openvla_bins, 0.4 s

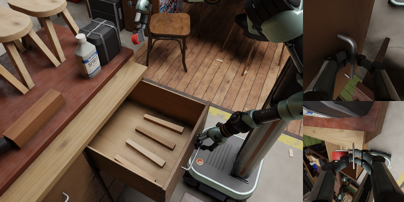R -65 -351 1144, -19 93 32, 35 -24 90, 0, tips 0 -7 144, 12 8 146, -12 7 146. L 223 213 1064, -60 54 59, 74 66 15, 0, tips 0 5 143, 12 -1 144, -12 -8 146. Camera 1096, -4 -64 -77

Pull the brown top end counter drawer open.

128 128 128 128 128 128 0 128 128 128 128 128 128 128 128 128 130 126 126 128 128 128 0 128 141 133 128 118 131 128 114 132
